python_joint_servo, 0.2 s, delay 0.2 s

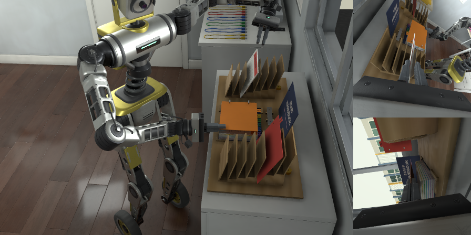R joints 58 24 -113 104 -58 -53 24, 425 82 941, 70 71 -1, 6 -7 -100, 0. L joints 90 113 -88 89 -39 91 -67, 273 495 1101, 34 -70 -63, -74 -61 28, 14. Torso joints 468. Base. Camera 1175 -778 1894, -60 51 -62, 67 74 -5
right.servo_j([1.019, 0.417, -1.964, 1.812, -1.014, -0.919, 0.416])
right.gripper.move(0.000)
left.servo_j([1.574, 1.979, -1.537, 1.551, -0.683, 1.580, -1.161])
left.gripper.move(0.014)
torso.move(0.468)
base.move(0.000, 0.000, 0.000)

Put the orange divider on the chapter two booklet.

right.servo_j([1.020, 0.418, -1.965, 1.814, -1.013, -0.920, 0.411])
left.servo_j([1.520, 1.935, -1.657, 1.499, -0.618, 1.580, -1.179])
